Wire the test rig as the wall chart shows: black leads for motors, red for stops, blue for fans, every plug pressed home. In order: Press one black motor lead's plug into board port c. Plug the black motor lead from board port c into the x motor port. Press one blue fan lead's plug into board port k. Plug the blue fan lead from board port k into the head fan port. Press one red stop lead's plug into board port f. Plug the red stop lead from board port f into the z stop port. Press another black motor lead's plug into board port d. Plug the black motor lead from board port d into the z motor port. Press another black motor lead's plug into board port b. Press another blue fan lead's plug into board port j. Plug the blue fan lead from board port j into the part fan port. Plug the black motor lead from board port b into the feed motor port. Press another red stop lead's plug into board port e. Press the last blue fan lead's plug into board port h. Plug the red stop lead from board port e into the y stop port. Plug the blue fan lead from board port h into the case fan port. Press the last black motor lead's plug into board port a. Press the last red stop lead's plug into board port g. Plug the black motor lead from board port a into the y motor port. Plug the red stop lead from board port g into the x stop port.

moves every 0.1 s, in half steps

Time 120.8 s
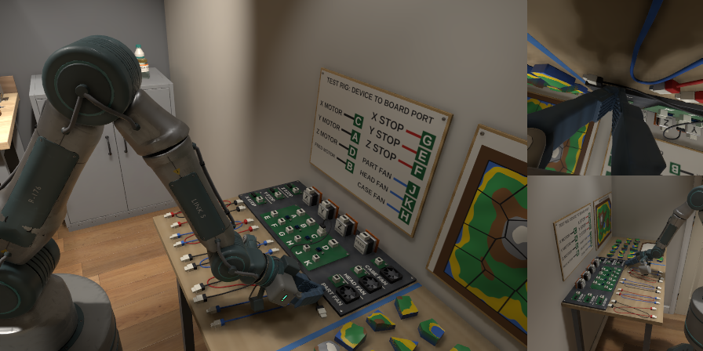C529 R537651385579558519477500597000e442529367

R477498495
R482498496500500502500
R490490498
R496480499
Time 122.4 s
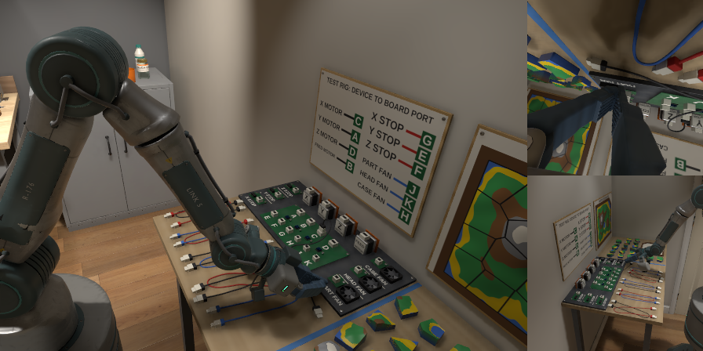C529 R539646385579559516480500598000e437527368

R498510500
hold
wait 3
R498500498
R499504496502500500500
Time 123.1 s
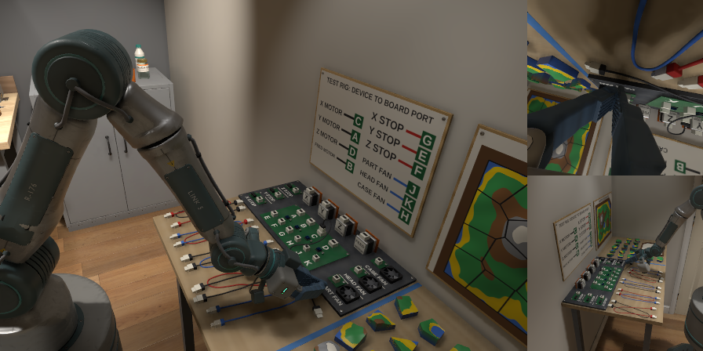C529 R539647385579559516480500598000e439528368

R499508496
R498510498
R498508500
R498508500
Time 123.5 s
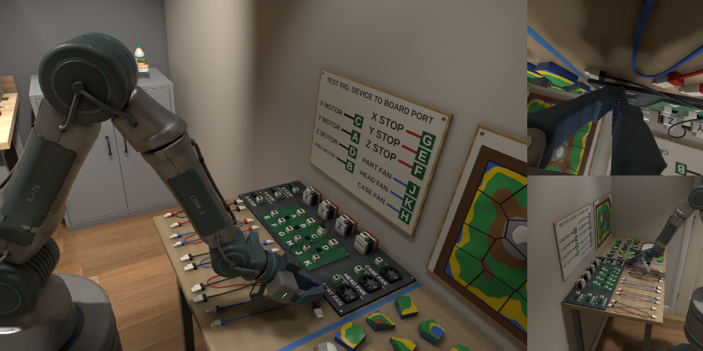C529 R539649384579559517480499598000e441529368

R498506500
R498506500
R498504500
R498504500
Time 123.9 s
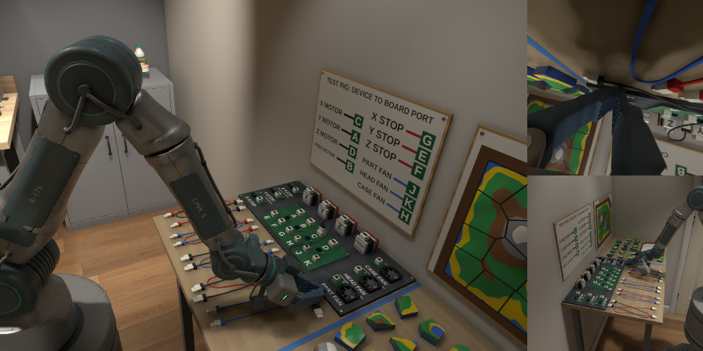C529 R539651384579559517480499598000e442530368

R498504500
R498498500
hold
hold
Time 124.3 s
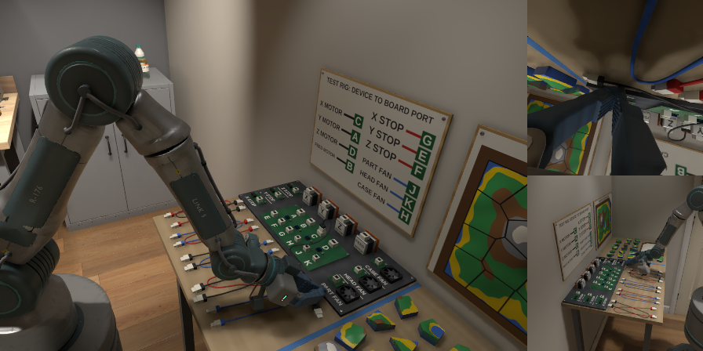C529 R539651384579559517480499598000e442530368

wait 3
R496496499
R494496499
R488496498
R484496497
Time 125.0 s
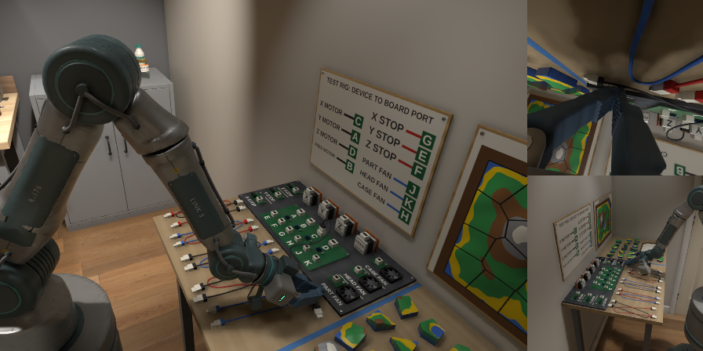C529 R537651384579559517480499598000e442529368

R478496496
R476498495
R476500495
R482496496
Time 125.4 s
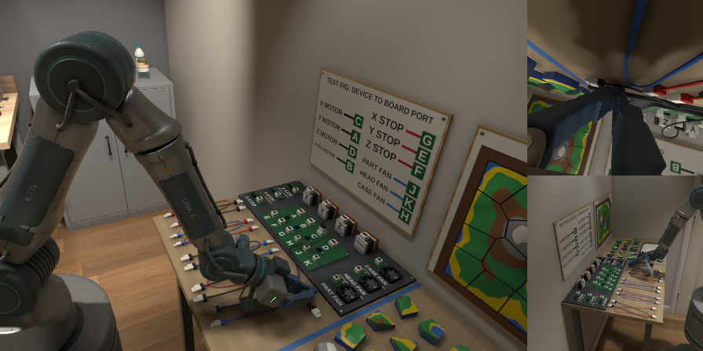C529 R533651383579559517480499598000e440528367

R490490500
R496480499
R500466500
R502456500
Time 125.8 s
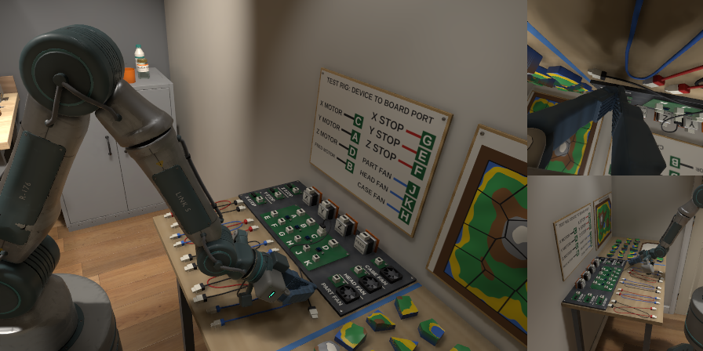C529 R533648383579559516480499598000e436526367

R500466500
hold
hold
hold
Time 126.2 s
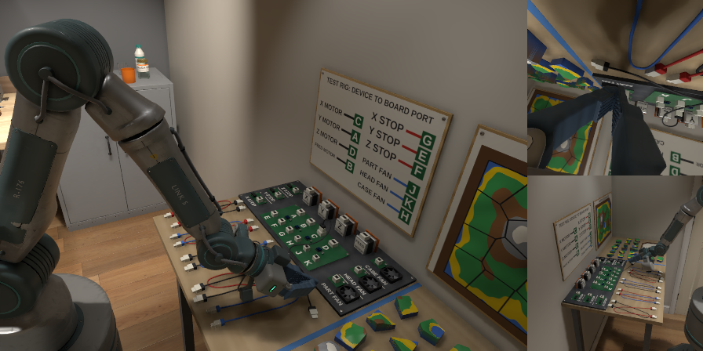C529 R533644383579559516480499598000e432524367

R498496500496498501500
R498494500491496504500
R498492500484488509500
R496492499477482514500
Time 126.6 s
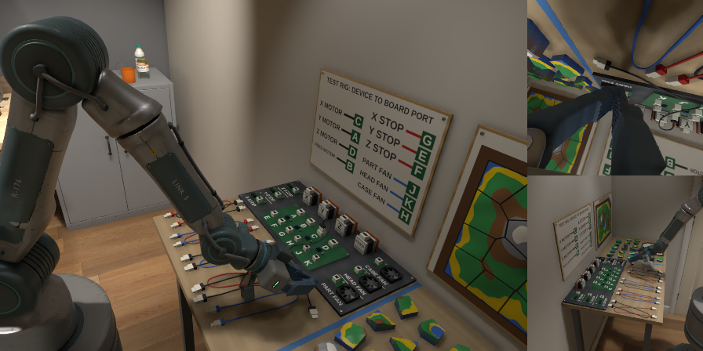C529 R533643383576563516474506596000e431524367

R497492495465476519500
R497494497460472521529
R497496497469478517500
R497496497480488511500
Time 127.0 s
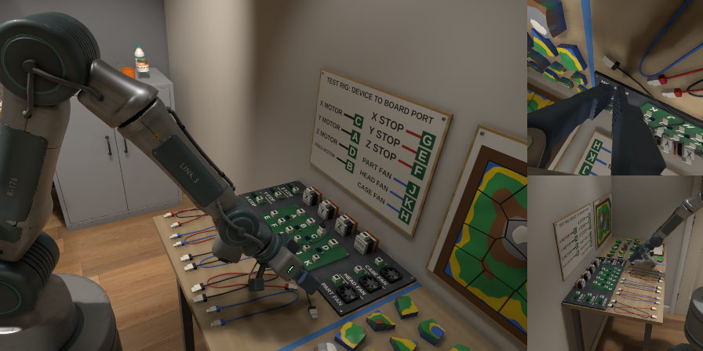C529 R532643382565575511457524587016e428522367

R497496497488492507500
R499496498488492505500
R496498499490492505500
R496500501489492507500
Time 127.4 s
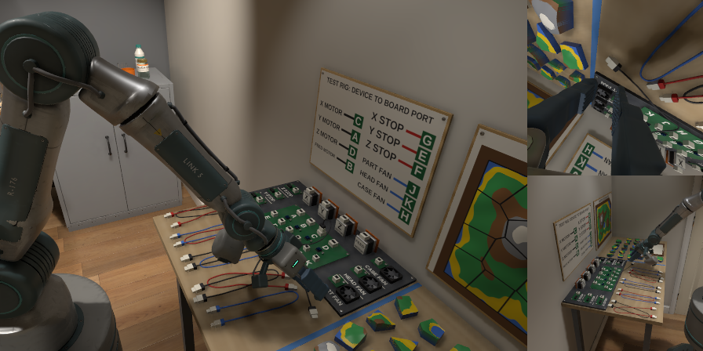C529 R532642382561579509451528582029e428522367

R499498498488494505500
R499496496488494505500
R497496495486492506500
R497498497473484513500
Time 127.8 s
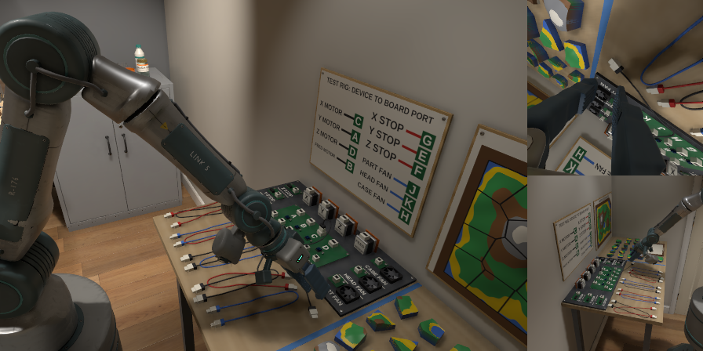C529 R532642381556582505444534576029e428522368

R495498494458474521500
R496498493448470527500
R496498491447470529500
R496500491448472529500
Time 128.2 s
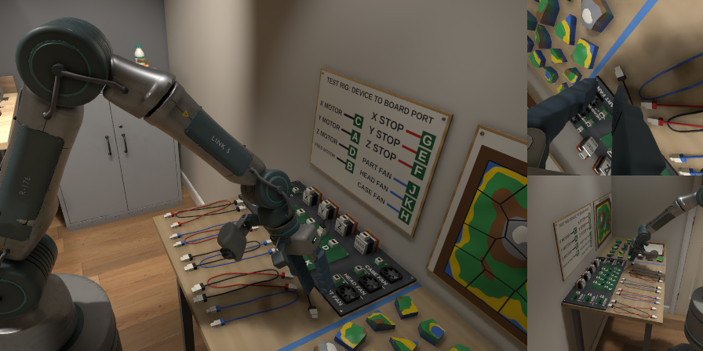C529 R532642380541590484423543547029e432524372

R496500489448472530500
R495500490445474529500
R496500490445476529500
R497500493445478531500
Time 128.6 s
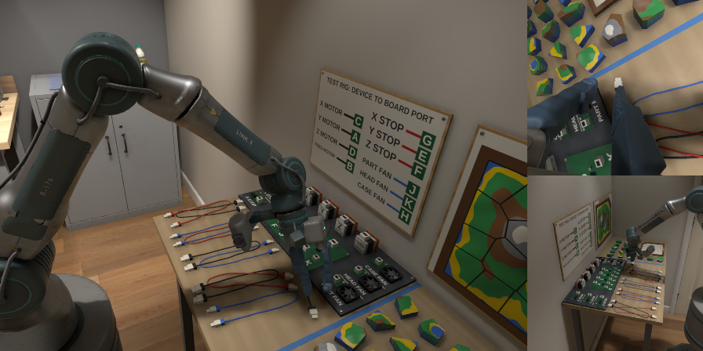C529 R531643378527586456408537515029e440530379

R498500490446480531500
R497502490444484532500
R495502490445486531500
R497504493445488530500
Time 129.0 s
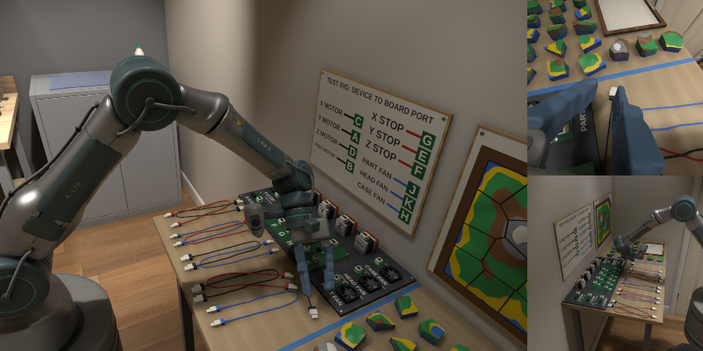C529 R531643376516568429402516493029e451540389

R497502492450490527500
R498504493458494523500
R497504493466496517500
R497506495476498512500
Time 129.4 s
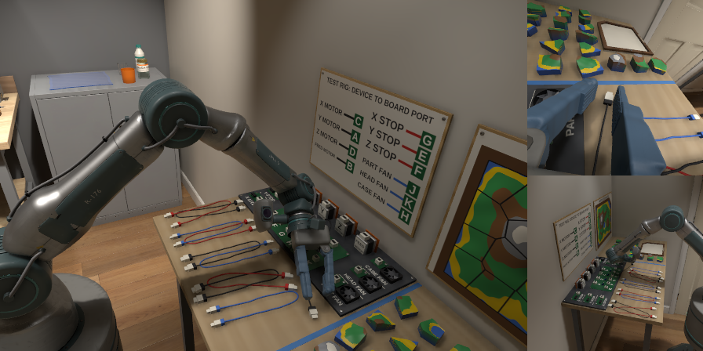C529 R531645375511547413401498487029e459551398

R497508496483500508500
R498508496491500505500
R499508494
hold
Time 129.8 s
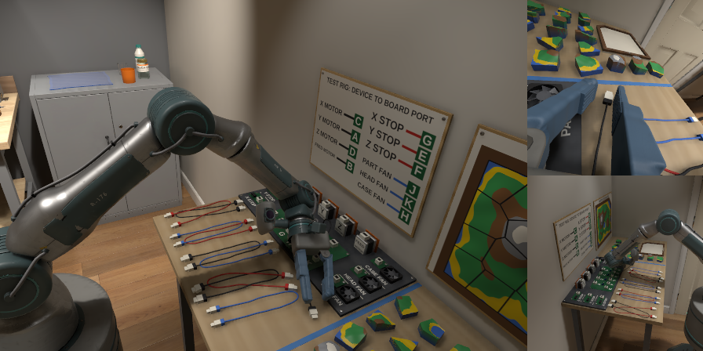C529 R531646375509543410401494487029e462556400

R498500496
R500500498
hold
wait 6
R496498494500500500493
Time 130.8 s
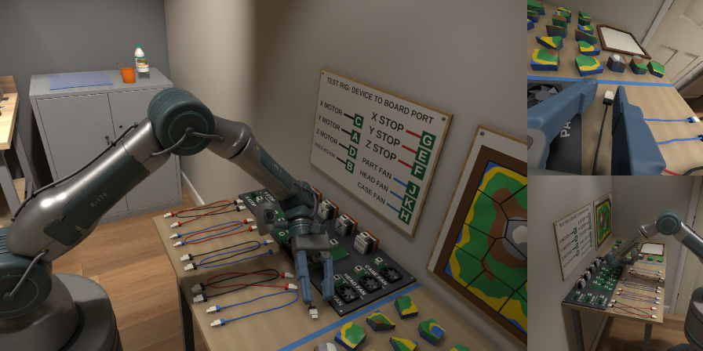C529 R531647375509543410401494487029e462556400

R495500490502498504500
R495502488504496506500
R495504490503496508500
R497506490
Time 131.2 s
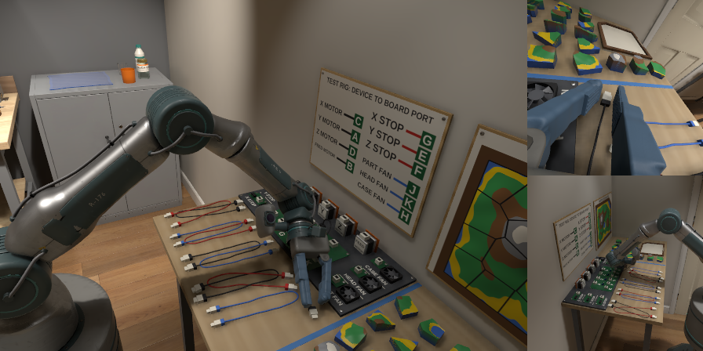C529 R531648373509545411402490485022e462555399

R499506490
R499508490500500500500
R498506492
R498506494
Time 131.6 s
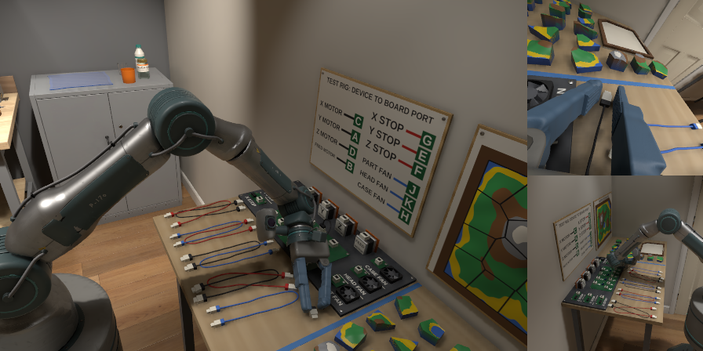C529 R531650371509545411402489484022e463555398

R498506494
R498506494
R498498498
hold
hold
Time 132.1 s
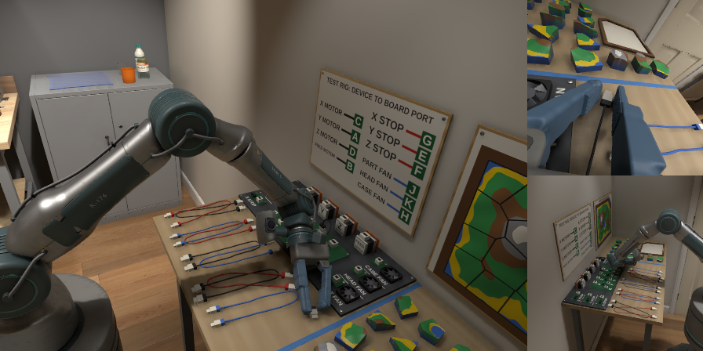C529 R531650371509545411402489484022e463556398

hold
hold
hold
R498498498500500500478
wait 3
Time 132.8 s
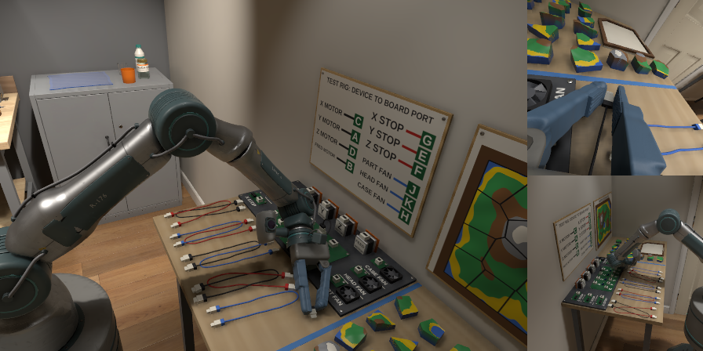C529 R531650371509545411402489484015e463556398

hold
hold
R498488500
R498476504502502500500
R499464516510506495500
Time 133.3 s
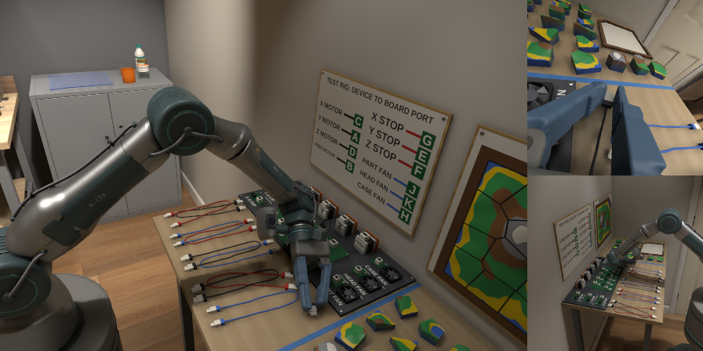C529 R531648372508546411402489485015e462555398

R500456532521512489500
R501452552531518486500
R500454570539524484500
R502458584541526482500
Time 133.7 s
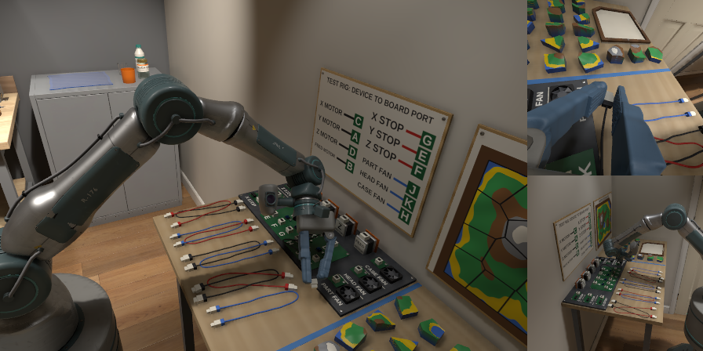C529 R531639384503564423400502498015e458549396

R504462592543526480500
R505468598543524480500
R505472601543524481500
R504476605542524481500
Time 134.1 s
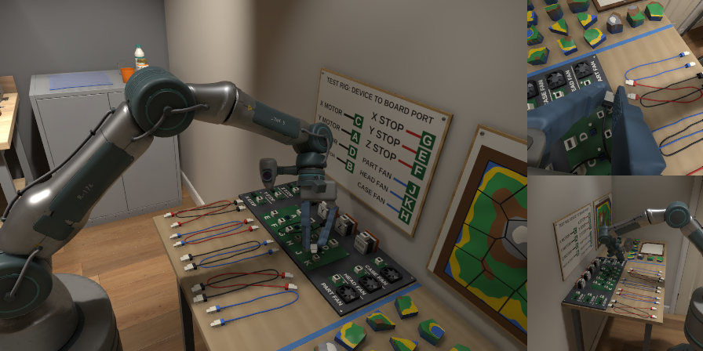C529 R533633405501583444403514518015e454546397

R504478606542526481500
R505480609543526481500
R506482610544526480500
R507484609543524480500
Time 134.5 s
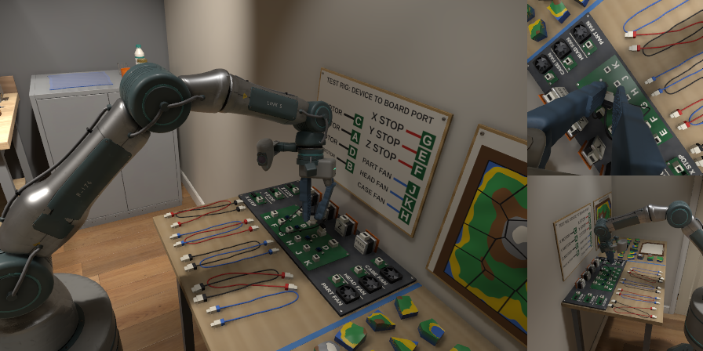C529 R534629428506595470410518541015e452545399

R506486609544524480500
R507490610543526480500
R508492608543526480500
R508496607544524480500
